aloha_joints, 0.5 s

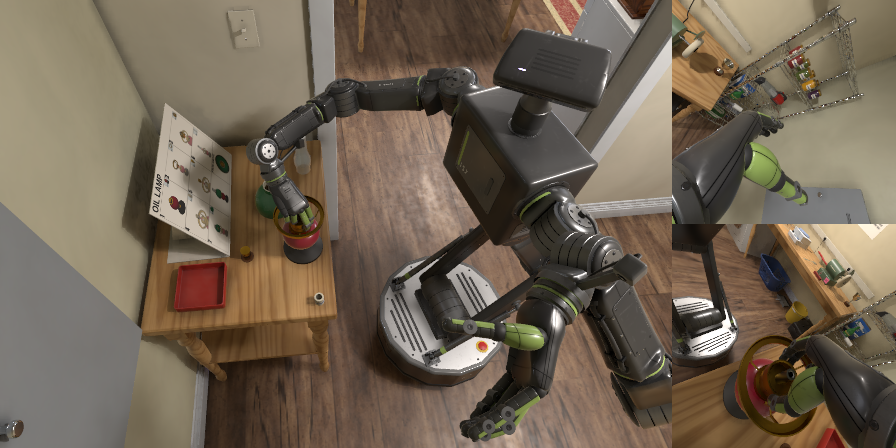R joints 68 38 -66 72 107 -88 -81, 499 -180 166, -1 0 -100, -36 93 0, 52, tips 15 14 124, 24 81 125, 6 82 125, -10 40 63, -21 39 57. L joints 109 78 -52 118 -129 96 -26, 439 442 679, 99 -13 3, -13 -92 38, 96, tips 15 12 123, 21 -106 124, 4 -106 125, -13 -107 122, -28 -104 102. Torso joints 447. Base. Camera 611 519 1195, -17 -52 -84, -95 33 -2
[1.906, 1.358, -0.902, 2.057, -2.250, 1.667, -0.450, 1.00, 0.015, 0.012, 0.123, 0.021, -0.106, 0.124, 0.004, -0.106, 0.125, -0.013, -0.107, 0.122, -0.028, -0.104, 0.102, 1.180, 0.662, -1.157, 1.248, 1.868, -1.531, -1.421, 0.54, 0.015, 0.014, 0.124, 0.024, 0.081, 0.125, 0.006, 0.082, 0.125, -0.010, 0.040, 0.063, -0.021, 0.039, 0.057, 0.447, 0.000, 0.000, 0.000]

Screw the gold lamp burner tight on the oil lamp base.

[1.906, 1.355, -0.902, 2.056, -2.252, 1.669, -0.450, 1.00, 0.015, 0.012, 0.123, 0.021, -0.106, 0.124, 0.004, -0.106, 0.125, -0.013, -0.107, 0.122, -0.028, -0.104, 0.102, 1.144, 0.777, -1.169, 1.425, 1.819, -1.299, -1.097, 0.38, 0.018, 0.048, 0.115, 0.022, 0.062, 0.122, 0.006, 0.064, 0.121, -0.010, 0.041, 0.058, -0.021, 0.040, 0.053, 0.447, 0.000, 0.000, 0.000]
